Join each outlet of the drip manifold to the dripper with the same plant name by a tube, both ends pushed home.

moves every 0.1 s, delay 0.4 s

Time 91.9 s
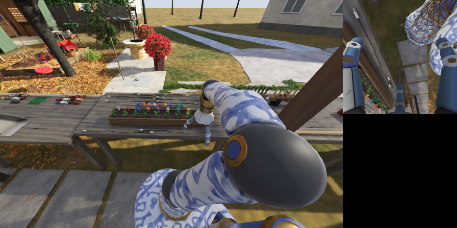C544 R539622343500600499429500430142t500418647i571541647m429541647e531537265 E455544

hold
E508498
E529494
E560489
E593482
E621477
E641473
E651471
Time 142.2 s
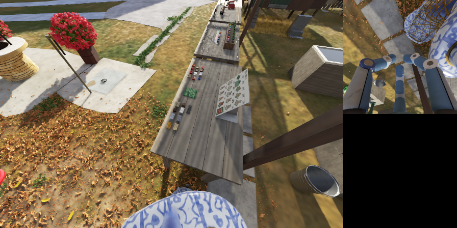C555 R581617141499600500475500597017t500483647i514508646m486508646e517534187 E575555

hold
hold
hold
hold
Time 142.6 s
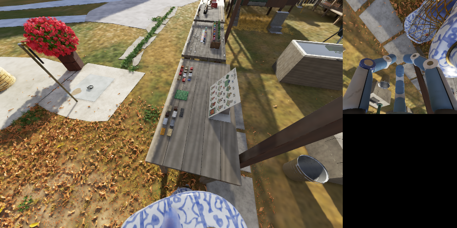C555 R581617141499600500475500597017t500483647i514508646m486508646e518533186 E575555

B498501500
B494503500
B490505500
B486508500
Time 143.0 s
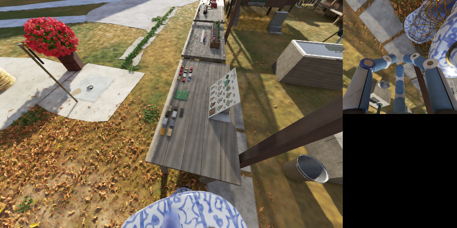C555 R581617141499600500475500597017t500483647i514508646m486508646e517534187 E575555

B482510500
B478512500
B475513499
B471515499
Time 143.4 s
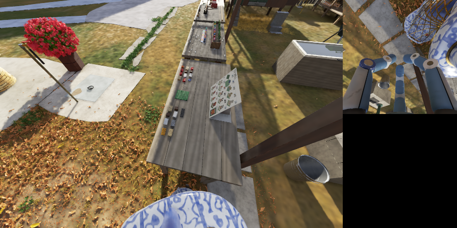C555 R581617141499600500475500597017t500483647i514508646m486508646e517534187 E575555

B468517500
B465518500
B462520500
B459521500
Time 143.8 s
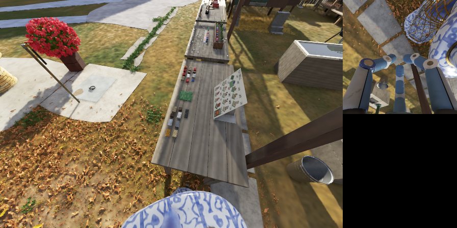C555 R581617141499600500475500597017t500483647i514508646m486508646e517534187 E575555

B457523500
B456524499
B454524499
B452525500
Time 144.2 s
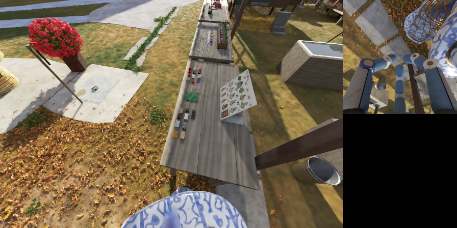C555 R581617141499600500475500597017t500483647i514508646m486508646e517534187 E575555

B450526500
B450527500
B450527499
B449527499
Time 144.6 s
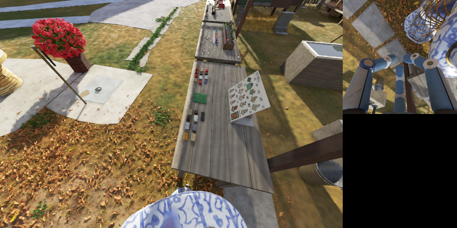C555 R581617141499600500475500597017t500483647i514508646m486508646e517534187 E575555

B449526500
B450526500
B451526500
B452526499
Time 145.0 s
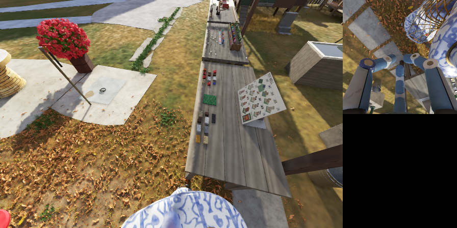C555 R581617141499600500475500597017t500483647i514508646m486508646e517534187 E575555

B453525499
B455524500
B457523500
B459521500
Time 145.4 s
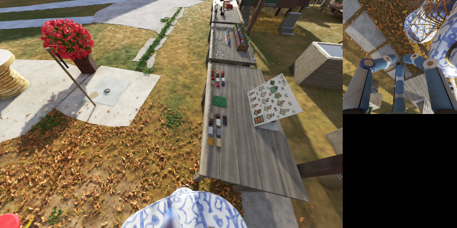C555 R581617141499600500475500597017t500483647i514508646m486508646e517534187 E575555

B462520499
B465519500
B467517500
B471515500
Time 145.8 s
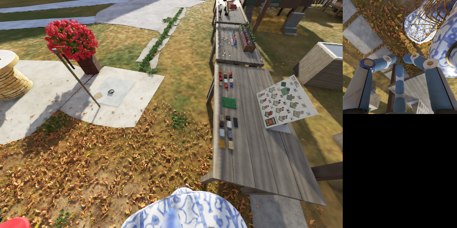C555 R581617141499600500475500597017t500483647i514508646m486508646e517534187 E575555

B474513499
B478512500
B482510500
B486508500
